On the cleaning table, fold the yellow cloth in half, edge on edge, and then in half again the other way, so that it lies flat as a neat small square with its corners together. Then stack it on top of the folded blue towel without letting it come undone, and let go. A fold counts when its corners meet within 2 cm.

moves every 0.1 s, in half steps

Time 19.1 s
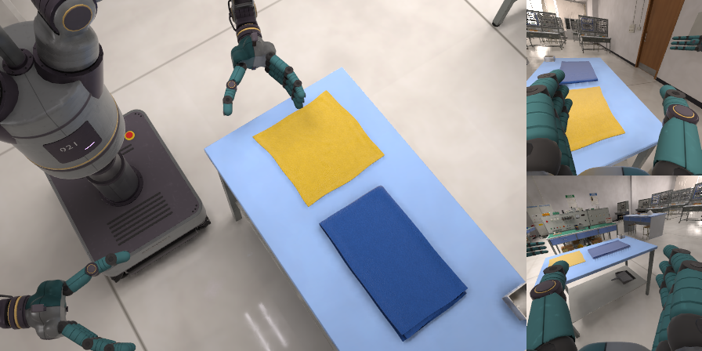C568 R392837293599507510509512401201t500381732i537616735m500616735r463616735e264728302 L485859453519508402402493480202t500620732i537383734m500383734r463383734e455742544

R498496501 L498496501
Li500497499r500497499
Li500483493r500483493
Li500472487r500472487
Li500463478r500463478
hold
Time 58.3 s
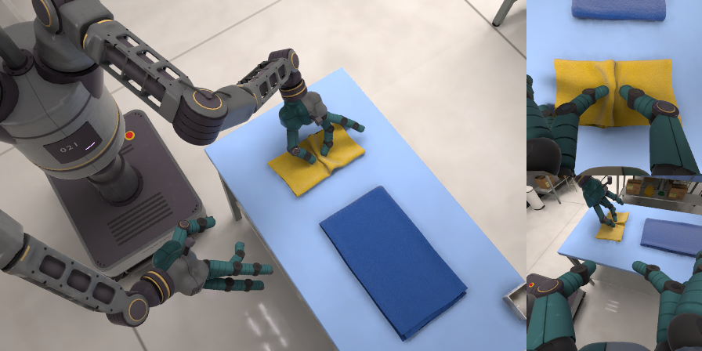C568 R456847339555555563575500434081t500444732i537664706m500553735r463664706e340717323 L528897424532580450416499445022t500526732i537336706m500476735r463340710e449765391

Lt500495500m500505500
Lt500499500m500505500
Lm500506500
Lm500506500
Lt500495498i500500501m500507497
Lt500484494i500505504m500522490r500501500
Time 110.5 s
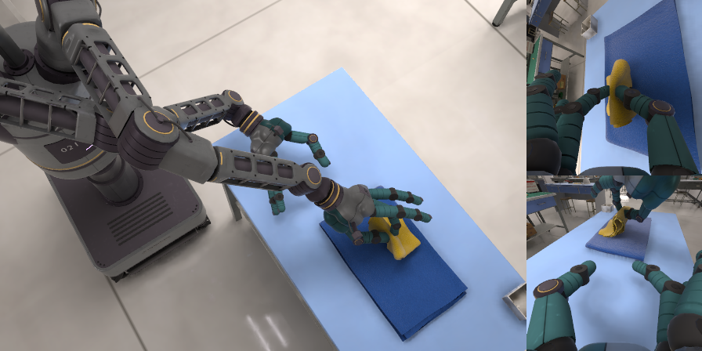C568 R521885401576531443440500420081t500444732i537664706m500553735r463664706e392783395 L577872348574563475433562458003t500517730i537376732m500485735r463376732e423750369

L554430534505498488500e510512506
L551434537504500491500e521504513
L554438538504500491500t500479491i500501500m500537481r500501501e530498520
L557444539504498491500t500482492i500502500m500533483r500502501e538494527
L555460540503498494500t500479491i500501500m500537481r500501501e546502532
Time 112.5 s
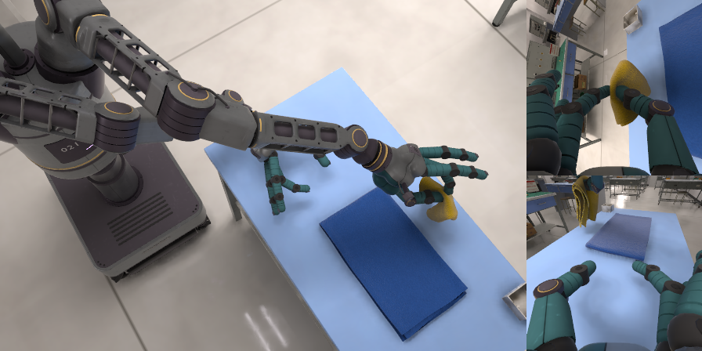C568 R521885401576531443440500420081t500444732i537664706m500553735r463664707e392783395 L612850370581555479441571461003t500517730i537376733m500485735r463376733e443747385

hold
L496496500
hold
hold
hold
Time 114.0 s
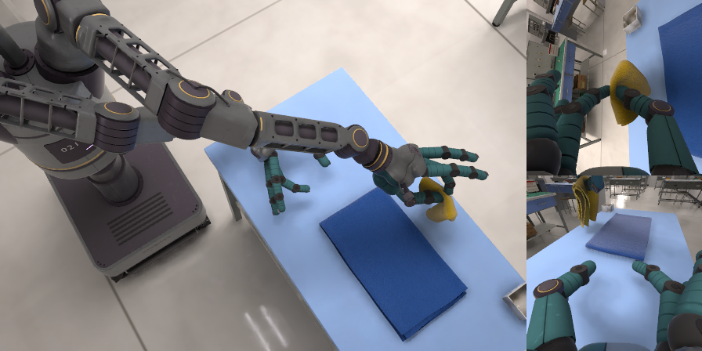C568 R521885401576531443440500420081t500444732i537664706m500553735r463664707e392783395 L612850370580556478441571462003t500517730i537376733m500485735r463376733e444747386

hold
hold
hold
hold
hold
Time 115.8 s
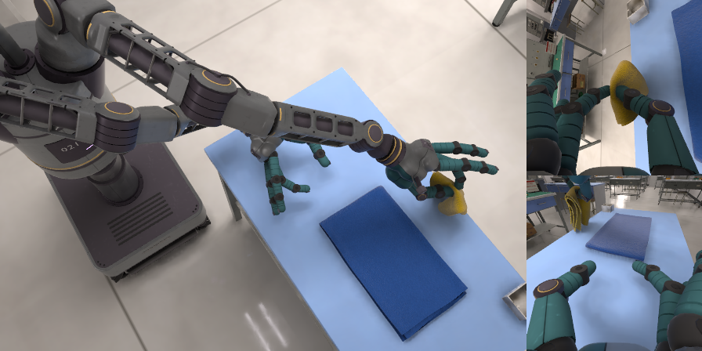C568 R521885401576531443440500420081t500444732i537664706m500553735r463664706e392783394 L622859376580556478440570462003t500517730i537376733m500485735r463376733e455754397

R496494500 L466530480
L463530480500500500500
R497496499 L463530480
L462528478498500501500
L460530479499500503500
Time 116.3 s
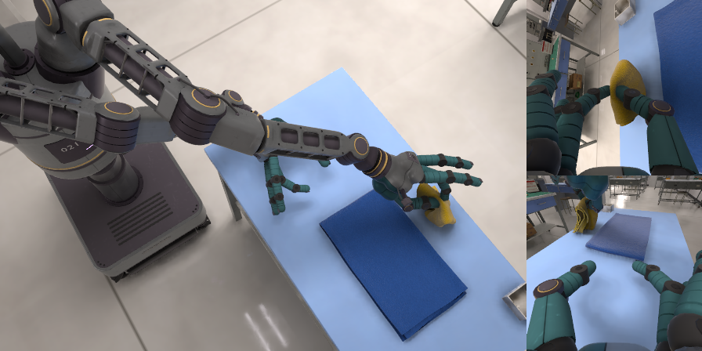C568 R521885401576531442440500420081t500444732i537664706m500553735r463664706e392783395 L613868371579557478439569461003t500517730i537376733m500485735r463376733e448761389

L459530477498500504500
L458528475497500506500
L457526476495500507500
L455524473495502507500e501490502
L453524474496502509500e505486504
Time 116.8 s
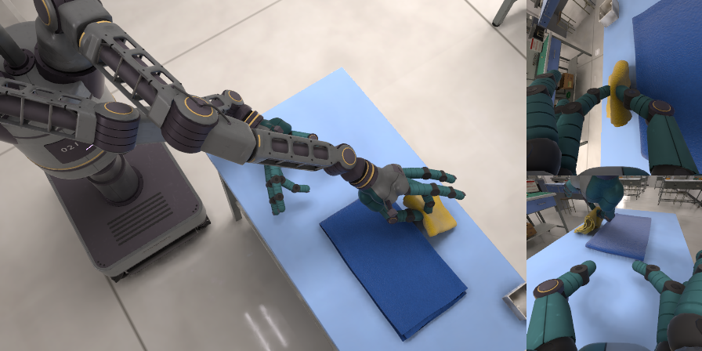C568 R521885401576531442439500420081t500444732i537664706m500553735r463664707e392783395 L602876363576560475436564458003t500517730i537376733m500485735r463376733e443762385

L454520476495500512500e508482507
L452516472494500513500
L449514471494500513500
L449510471494502513500
L449510471494502513500
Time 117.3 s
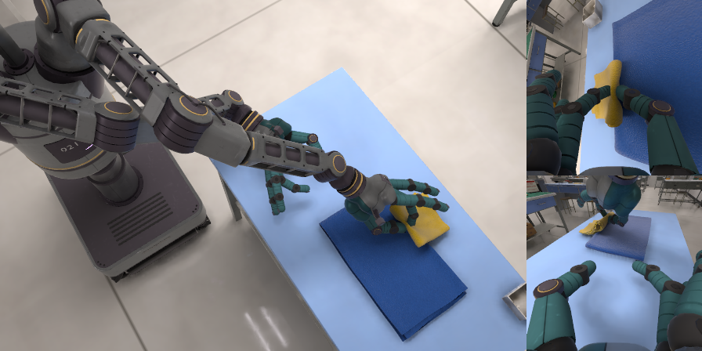C568 R521885401576531442440500420081t500444732i537664706m500553735r463664706e392783395 L590881356570565471430555455003t500517730i537376733m500485735r463376733e440756382

L450508473494500513500t500476489
L449506471495500512500
L451504470494500510500
L450506473496500509500
L452504472496502509500
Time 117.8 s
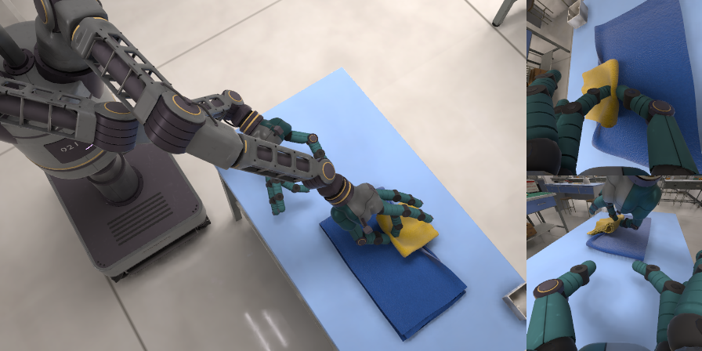C568 R521885401576531442439500420081t500444732i537664706m500553735r463664707e392783395 L578884348565569468426547452003t500517731i537376733m500485735r463376733e437751379

L452502472496502509500
L453502474496500509500
L452504472495500507500
L452504472497500506500
L453504474497500506500t500478490m500537480r500501500e501488502
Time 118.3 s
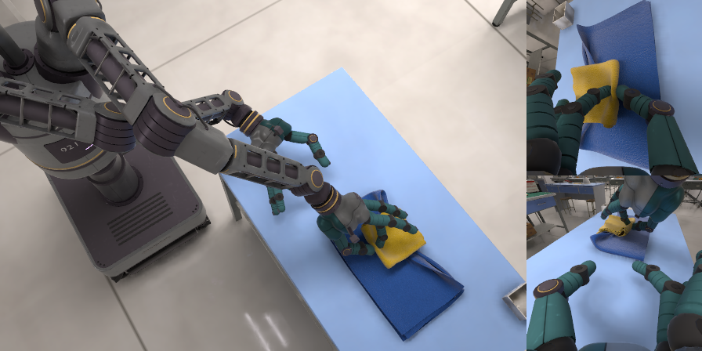C568 R521885401576531442439500420081t500444732i537664706m500553735r463664707e392783395 L567886341561571466424542451003t500517731i537376733m500485735r463376733e432747376

L458502475497500506500t500476489m500541478e506486506
L467500482497500506500r500500499e508492507
L479498491
L490498499
hold
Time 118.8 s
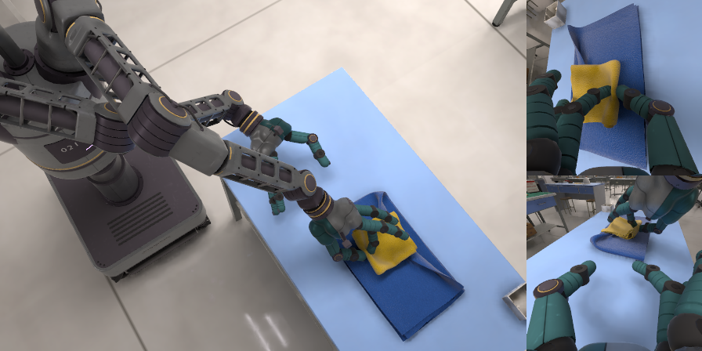C568 R521885401576531442440500420081t500444732i537664706m500553735r463664706e392783395 L560887336559573464422538450003t500517731i537376733m500485735r463377732e430744374

hold
hold
hold
hold
L507488508502500499500
L519478517502500496500
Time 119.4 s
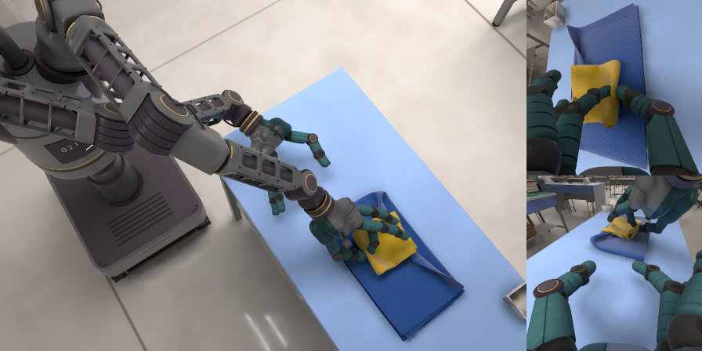C568 R521885401576531443440500420081t500444732i537664706m500553735r463664706e392783395 L560887336558573464422538450003t500517731i537376733m500485735r463376732e431744375

L529472523503500494500
L533470525503500494500
L534468524503500494500
L536468528503498494500
L538466527501498495500
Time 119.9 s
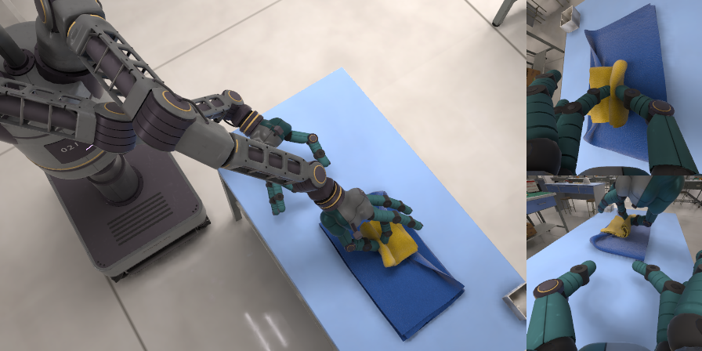C568 R521885401576531443440500420081t500444732i537664706m500553735r463664706e392783395 L569881343562571467424544452003t500517731i537376733m500485735r463376732e433742377

L540464526502500496500
L541462527501500497500
L541462532
L543462531498500501500
L542462529t500479490m500537480r500500501e562476564
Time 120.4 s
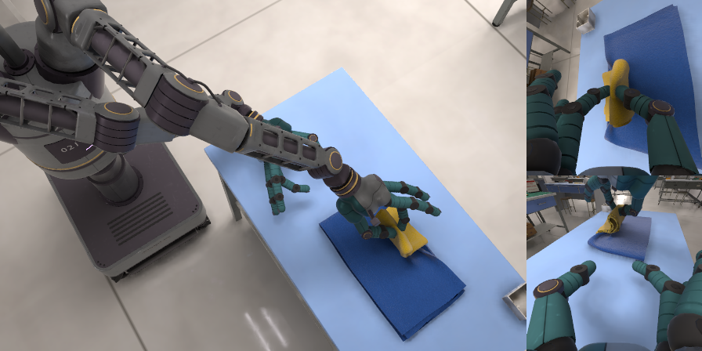C568 R521885401576531443440500420081t500444732i537664706m500553735r463664706e392783395 L583871351564570468425546452003t500517731i537376733m500485735r463376732e442737385

L543462531499500503500t500476489m500541478e559476567
L543462531498500504500
L541466532496500505500
L542468534496500505500
L544468533496500505500r500500499
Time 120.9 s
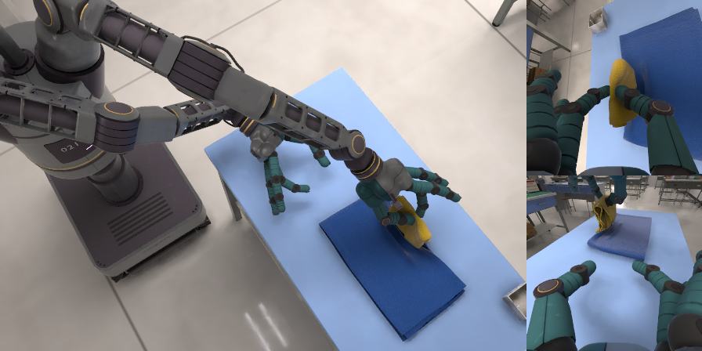C568 R521885401576531443440500420081t500444732i537664706m500553735r463664706e392783394 L595863359562572467424543451003t500517731i537376733m500485735r463376733e455731401

L547470533494502506500
L545474534494502506500
L546476536495500507500r500499500
L547476533494500506500t500478490m500538480
L547474533494500506500t500477489m500539479e526558533
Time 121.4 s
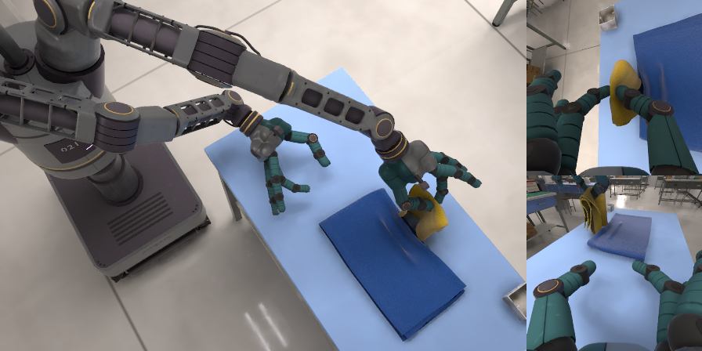C568 R521885401576531443440500420081t500444732i537664706m500553735r463664706e392783394 L609857368557574464421536450003t500517731i537376733m500485735r463376732e463737412

L545470534494500506500t500476489m500541478e530560540
L539464528492500507500t500478490m500537480r500501500e532558548
L531458522491500508500t500476489m500541478e526552550
L517456513491500508500
L508456507492500507500t500478490m500538480
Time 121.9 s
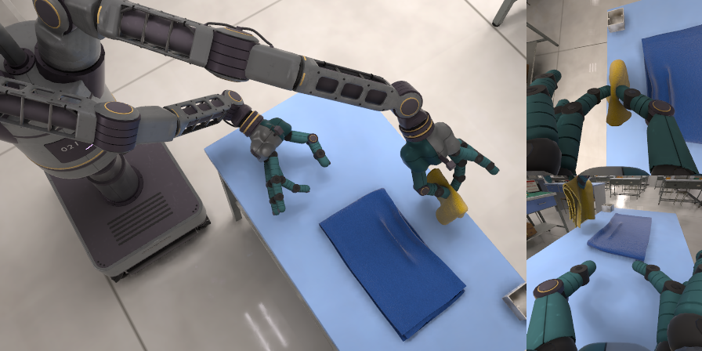C568 R521885401576531443440500420081t500444732i537664706m500553735r463664707e392783394 L619849374549577460418525448003t500517731i537376733m500486735r463377732e469747422

L500462504492500507500t500482492i500502500m500532484r500501501
L497476502t500486494i500504501m500525488r500504502
Lt500487495i500502501m500524489r500502501
Lt500484493i500499500m500528486r500499500
Lt500481492i500498499m500532484
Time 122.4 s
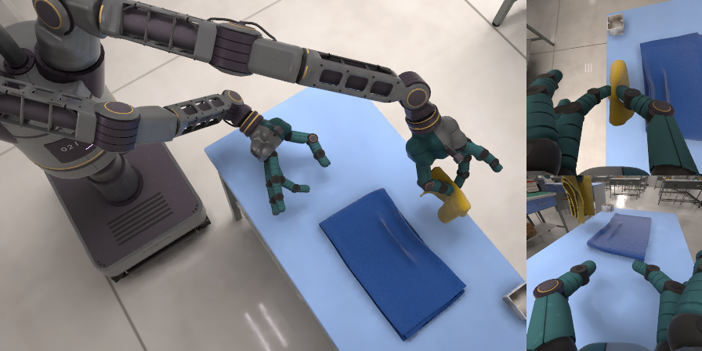C568 R521885401576531443440500420081t500444732i537664706m500553735r463664707e392783395 L619845374547577457417521448004t500518731i537379733m500485735r463379733e471748425

Lt500479490i500498499m500536481r500498499
Lt500476489m500539479
L494490501t500475488m500541478
L492490502498498501500
L492490502i500499500
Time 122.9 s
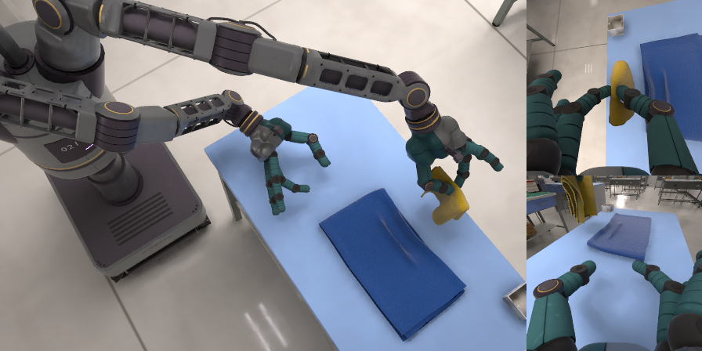C568 R521885401576531442440500420081t500444732i537664706m500553735r463664706e392783395 L619844374547577457418521447003t500518731i537377733m500486735r463377733e471747425

Lr500499500
Lt500478490m500537481r500499500
L494494501t500475488m500540478
hold
hold
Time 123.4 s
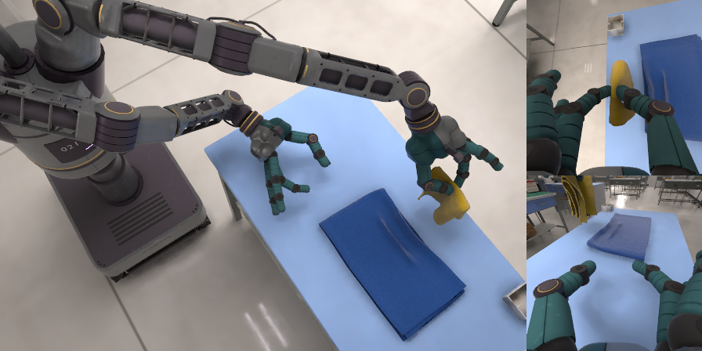C568 R521885401576531442440500420081t500444732i537664706m500553735r463664706e392783395 L619844374547577457418520447003t500518731i537376732m500486735r463376732e470747425

hold
hold
hold
hold
hold
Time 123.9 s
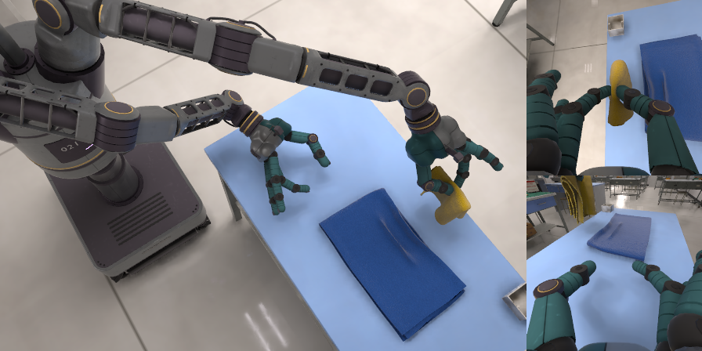C568 R521885401576531443440500420081t500444732i537664706m500553735r463664706e392783395 L619844374547577457418520447003t500518731i537376732m500486735r463376732e470747425

hold
hold
hold
hold
hold
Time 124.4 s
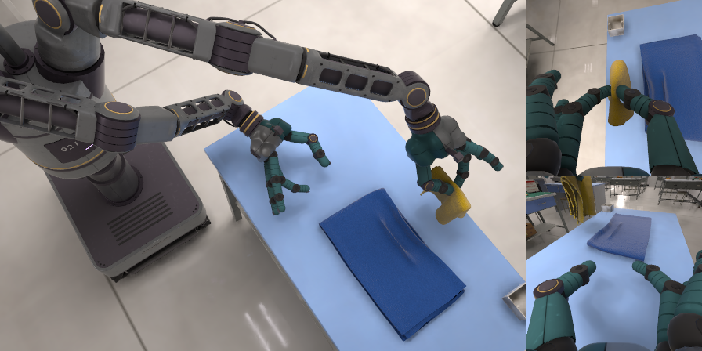C568 R521885401576531443440500420081t500444732i537664706m500553735r463664707e392783395 L619844374547577457418520447003t500518731i537376732m500486735r463376732e470747425

hold
hold
hold
hold
hold
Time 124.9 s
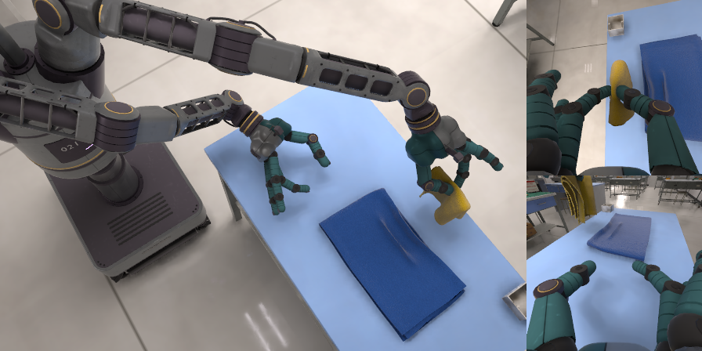C568 R521885401576531443440500420081t500444732i537664706m500553735r463664706e392783395 L619844374547577457418520447003t500518731i537376732m500486735r463376732e470747425

hold
hold
hold
hold
hold
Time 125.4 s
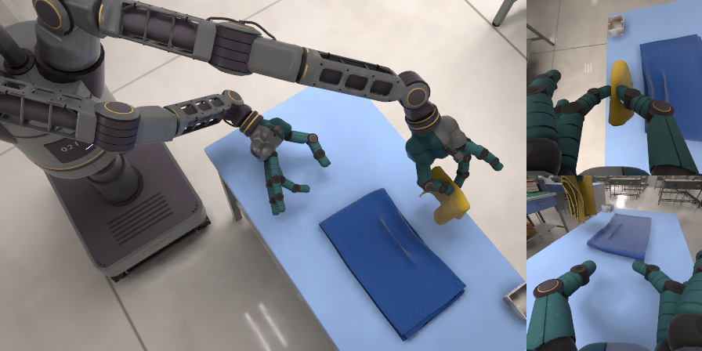C568 R521885401576531443440500420081t500444732i537664706m500553735r463664706e392783395 L619844374547577457418520447003t500518731i537376732m500486735r463376732e470747425

hold
hold
hold
hold
hold
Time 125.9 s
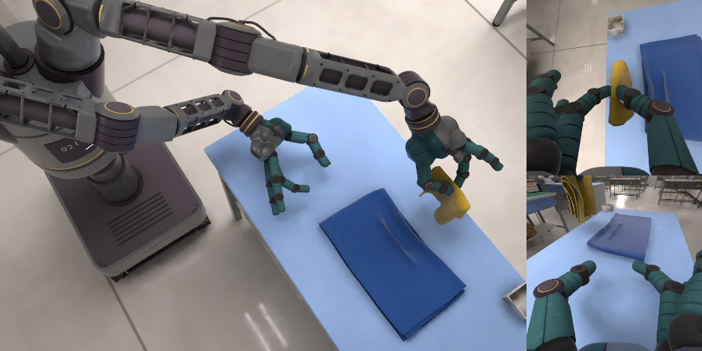C568 R521885401576531443440500420081t500444732i537664706m500553735r463664707e392783395 L619844374547577457418520447003t500518731i537376732m500486735r463376732e470747425

hold
hold
hold
hold
hold
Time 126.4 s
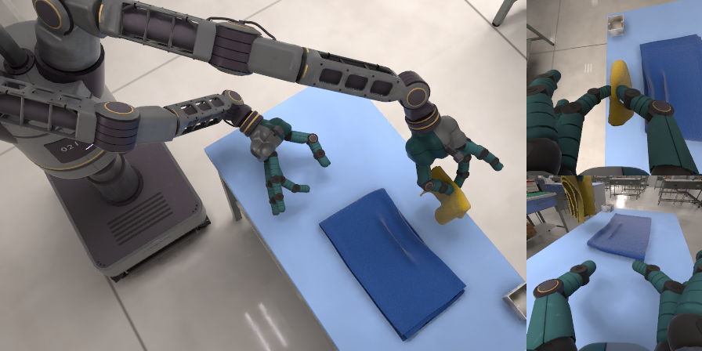C568 R521885401576531443440500420081t500444732i537664706m500553735r463664706e392783395 L619844374547577457418520447003t500518731i537376732m500486735r463376732e470747425

hold
hold
hold
hold
hold
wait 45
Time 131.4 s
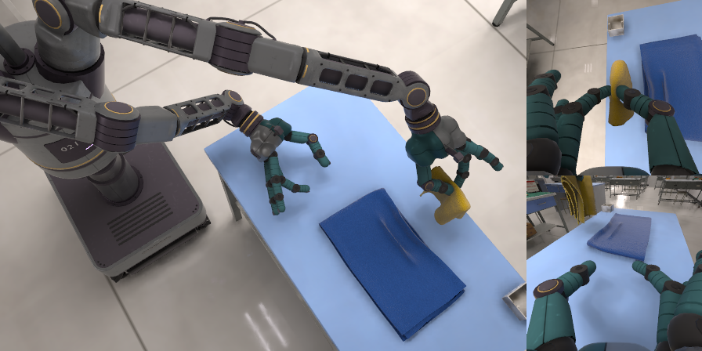C568 R521885401576531443440500420081t500444732i537664706m500553735r463664706e392783395 L619844374547577457418520447003t500517731i537376732m500486735r463376732e470747425

L485492497
L474492492499500503500
L463488484499500505500
L458490483499500507500
L456488479500500507500t500478490i500501500m500537481r500501500
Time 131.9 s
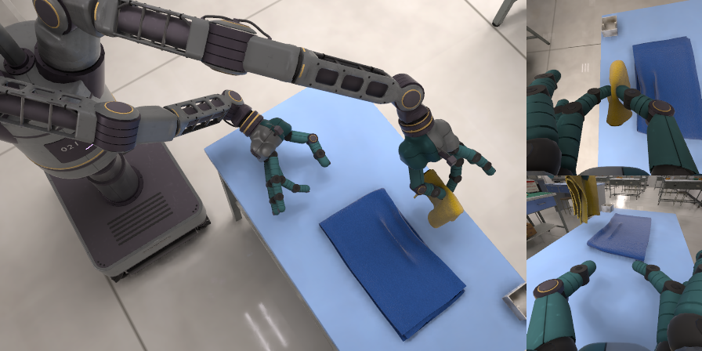C568 R521885401576531442439500420081t500444732i537664706m500553735r463664706e392783395 L612844371545578456417517447003t500518731i537376732m500486735r463376732e468740421

L454490480500498507500t500475488m500541477
L456488479498500508500
L457488481498500508500i500499500
L458488483498500508500m500540478
L458488478498500508500r500499500e493502483
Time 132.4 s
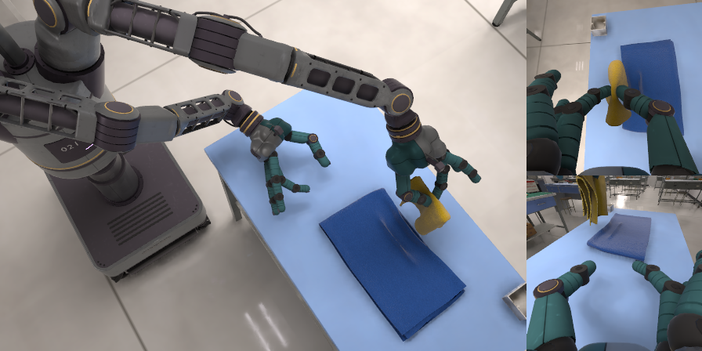C568 R521885401576531442439500420081t500444732i537664706m500553735r463664706e392783395 L601842365541579454417512446003t500518731i537376732m500486735r463377733e463729415

L459490480500500509500
L464492481500500507500
L472490488499500505500
L480490493499502505500
L486494496
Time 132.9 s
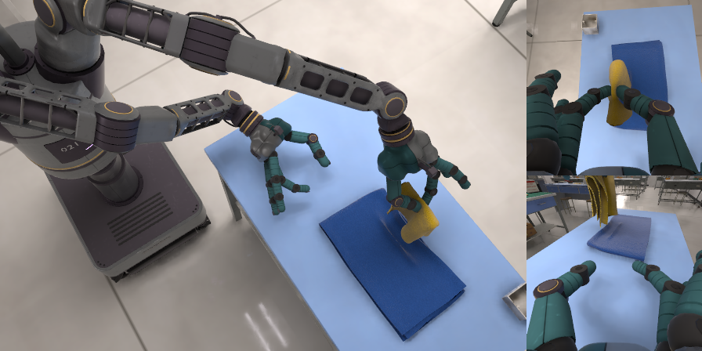C568 R521885401576531442440500420081t500444732i537664706m500553735r463664706e392783395 L594841361537580454416507446003t500518731i537376733m500486735r463376732e460725411

hold
hold
hold
hold
hold
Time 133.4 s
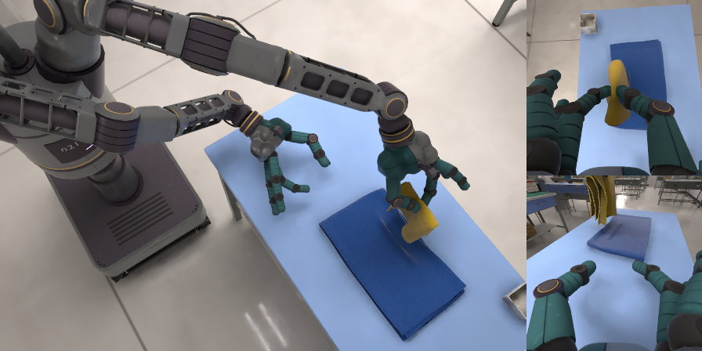C568 R521885401576531442440500420081t500444732i537664706m500553735r463664707e392783394 L594842361536581454416507446003t500518731i537376733m500486735r463376732e460725411

L499494503
L500496504
L498496504
hold
hold
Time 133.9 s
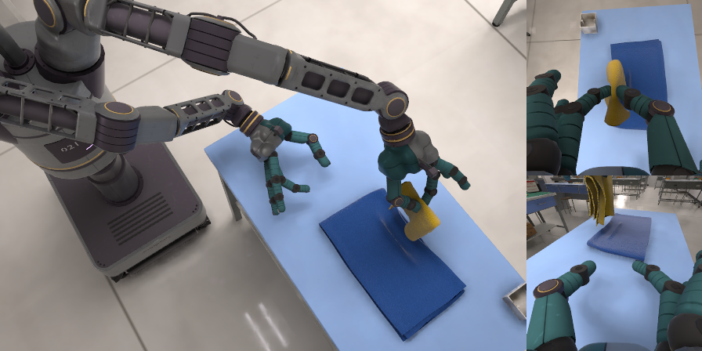C568 R521885401576531443440500420081t500444732i537664706m500553735r463664706e392783395 L594842361536581454416507446003t500518731i537376733m500486735r463376732e460726412

hold
hold
hold
hold
hold
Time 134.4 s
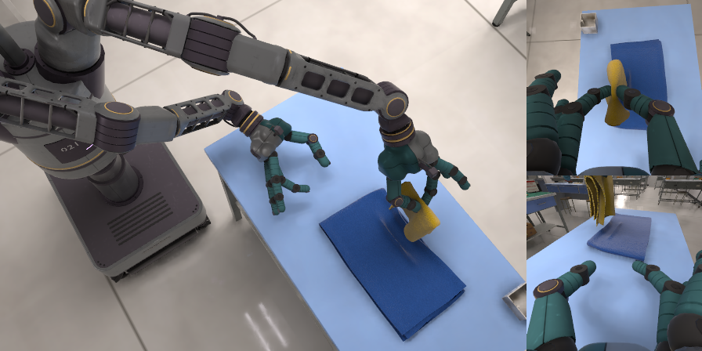C568 R521885401576531443440500420081t500444732i537664706m500553735r463664707e392783395 L594842361536581454416507446003t500518731i537376733m500486735r463376732e460726412

hold
hold
hold
hold
hold
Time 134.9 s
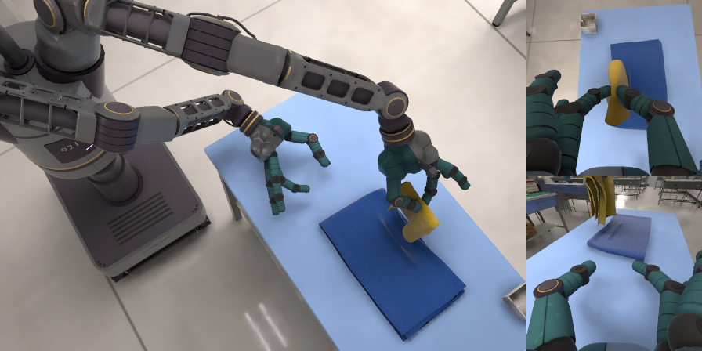C568 R521885401576531443440500420081t500444732i537664706m500553735r463664706e392783395 L594842361536581454416507446003t500518731i537376733m500486735r463376732e460726412

hold
hold
hold
hold
hold
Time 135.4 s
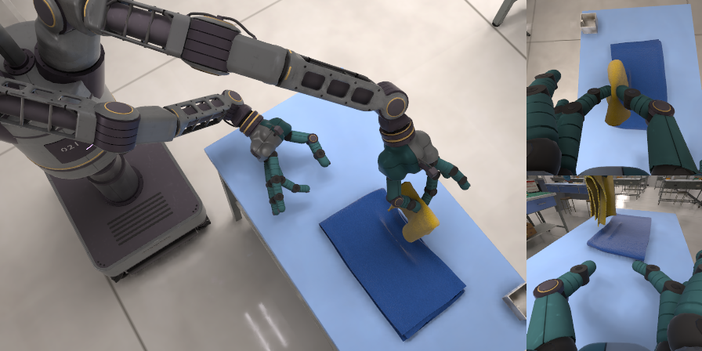C568 R521885401576531443440500420081t500444732i537664706m500553735r463664706e392783395 L594842361536581454416507446003t500518731i537376733m500486735r463376732e460726412

hold
hold
hold
hold
hold
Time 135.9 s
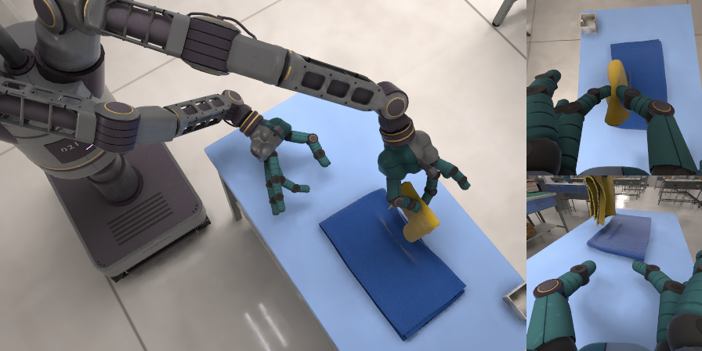C568 R521885401576531443440500420081t500444732i537664706m500553735r463664706e392783395 L594842361536581454416507446003t500518731i537376733m500486735r463376732e460726412

hold
hold
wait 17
L499510503
L500524504
L494536501
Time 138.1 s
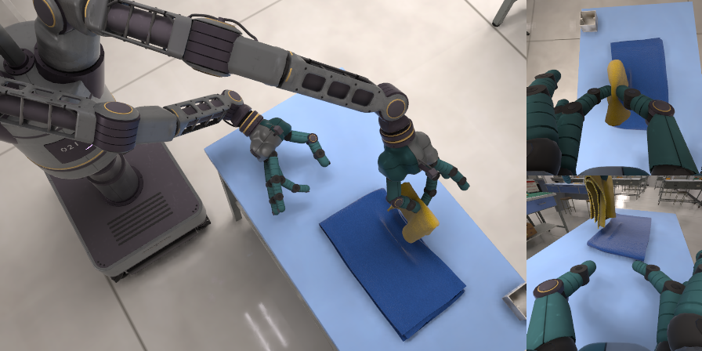C568 R521885401576531443440500420081t500444732i537664706m500553735r463664706e392783394 L595844361536581454416507446003t500518731i537376733m500486735r463376732e461728412

L486534492501500497500
L474534487
L467528482501498495500e489510476
L464528481e485510474
L463528480502500496500
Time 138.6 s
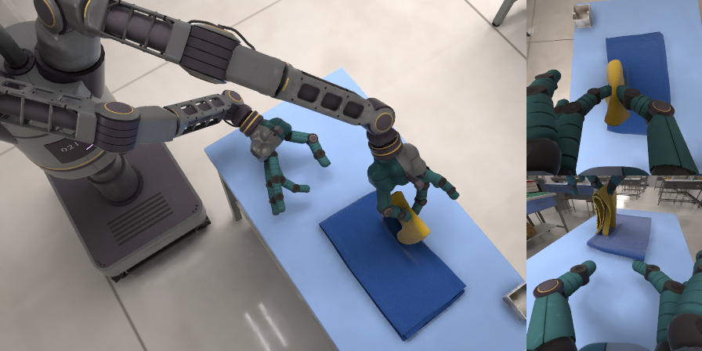C568 R521885401576531442440500420081t500444732i537664706m500553735r463664707e392783395 L590854358538580454416509446003t500518731i537376733m500486735r463376732e459729408

L462532482504500495500
L460532479506500494500
L457532476508500493500
L457532474507500492500
L457534476505498493500e484514472
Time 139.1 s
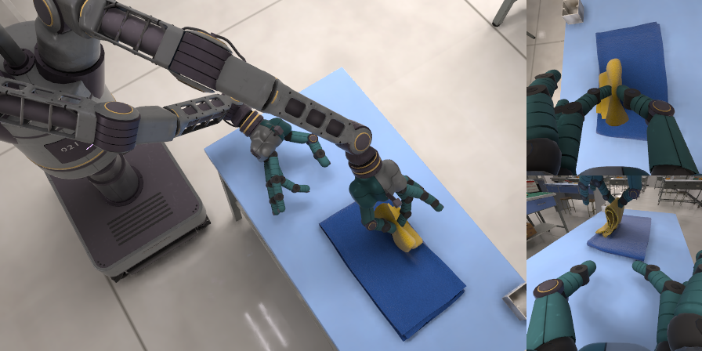C568 R521885401576531442439500420081t500444732i537664706m500553735r463664706e392783395 L581864352543580458417517447003t500517731i537376733m500486735r463376733e454727402

L458534478505498493500e484516472
L457534476505500493500t500477490i500501500m500538480r500501500e485518474
L458534478507500492500t500480491m500534482r500502500e484522472
L457534476507500492500t500485494i500505502m500527487r500505502e475528461
L457534476507500492500t500488495m500522490
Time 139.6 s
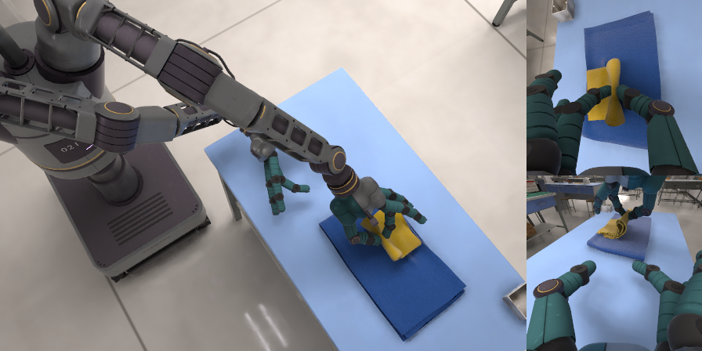C568 R521885401576531442439500420081t500444732i537664706m500553735r463664706e392783395 L570876345550578463419527447004t500517731i537378733m500485735r463378733e448729394

L457530476505500493500i500501500r500501500
L458528478505500493500t500489495m500522490r500499499
L458524478507500492500t500489496i500497499m500521491r500497499
L461520476504500491500t500487495i500497499m500525489r500497499
L465518479504500491500t500484493m500529486
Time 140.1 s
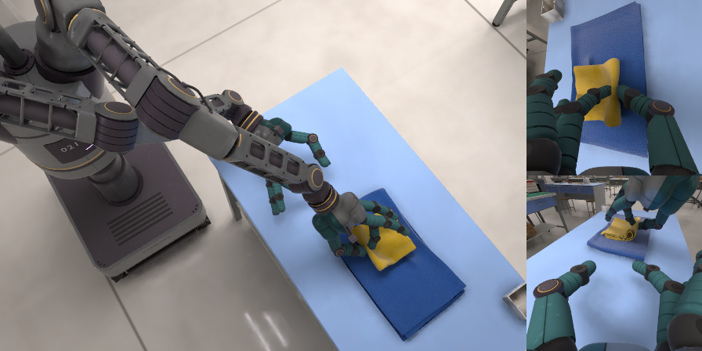C568 R521885401576531442439500420081t500444732i537664706m500553735r463664707e392783395 L560884339555576465421534449004t500518731i537377733m500485736r463377733e435737379

L469514483505500493500t500481492m500533484r500499499
L481506490t500479491m500536481
Lt500477489m500540478
L498496504t500476488m500542477r500499500
R498496501
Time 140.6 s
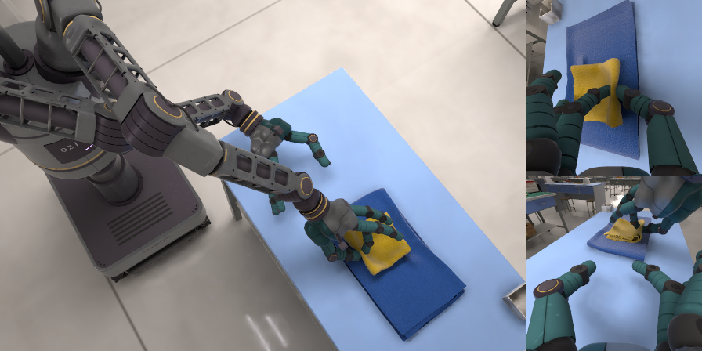C568 R521885401576531442439500420081t500444732i537664706m500553735r463664706e392783395 L556887336557575467422537450003t500517731i537377733m500485735r463376732e428741373

hold
L496496500
hold
hold
L498494501
hold
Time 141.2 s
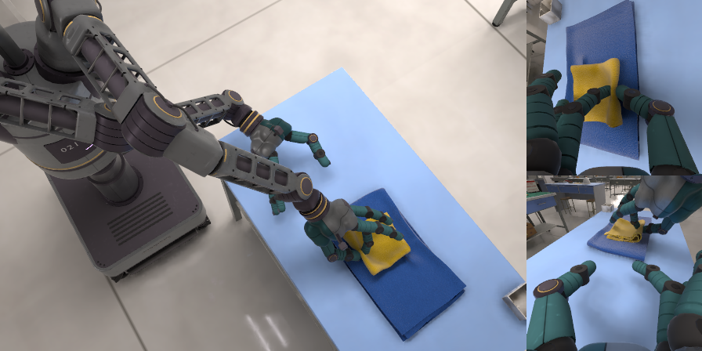C568 R521885401576531443440500420081t500444732i537664706m500553735r463664707e392783395 L556887336557575467422537450003t500517731i537377733m500485735r463376732e428741373

hold
L492496498m500541477
L488496495t500480491i500493497m500536481r500494497
L485494495t500494496i500478488m500515491r500479489
L484492493t500501500i500471483m500502498r500464478
